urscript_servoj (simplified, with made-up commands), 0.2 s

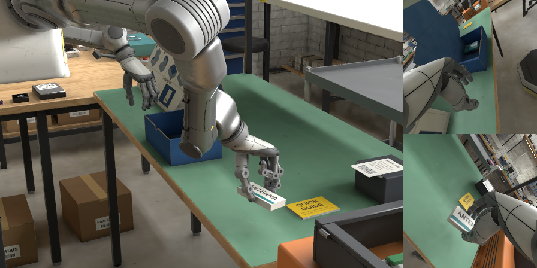R joints 59 84 -117 124 -12 -43 98, 478 -381 870, 6 -20 -98, 96 27 0, 39, tips 14 23 134, 26 78 135, 7 78 135, -11 46 60. L joints -5 66 -15 101 -86 53 120, 426 373 864, 0 0 -100, -49 87 0, 49, tips 13 -18 134, 25 -83 135, 7 -83 135, -11 -84 131. Torso joints 806. Base. Camera -110 -1514 1477, 35 87 -35, 93 -38 -2
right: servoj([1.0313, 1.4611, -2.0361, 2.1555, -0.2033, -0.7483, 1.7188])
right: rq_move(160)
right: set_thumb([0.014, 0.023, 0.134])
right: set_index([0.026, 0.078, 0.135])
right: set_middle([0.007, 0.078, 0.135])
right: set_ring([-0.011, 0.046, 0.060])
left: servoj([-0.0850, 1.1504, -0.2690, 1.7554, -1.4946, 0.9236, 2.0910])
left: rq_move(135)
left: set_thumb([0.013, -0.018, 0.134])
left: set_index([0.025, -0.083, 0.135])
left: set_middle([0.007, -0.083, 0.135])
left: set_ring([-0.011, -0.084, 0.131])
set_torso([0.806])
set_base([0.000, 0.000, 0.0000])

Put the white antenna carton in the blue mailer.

right: servoj([1.1087, 1.3991, -2.0945, 2.2392, -0.2234, -0.7592, 1.6151])
right: rq_move(198)
right: set_thumb([0.015, 0.048, 0.127])
right: set_index([0.025, 0.068, 0.133])
right: set_middle([0.007, 0.063, 0.130])
right: set_ring([-0.011, 0.046, 0.061])
left: servoj([-0.0843, 1.1500, -0.2693, 1.7544, -1.4946, 0.9239, 2.0906])
left: rq_move(134)
left: set_thumb([0.014, -0.018, 0.134])
left: set_middle([0.006, -0.083, 0.135])
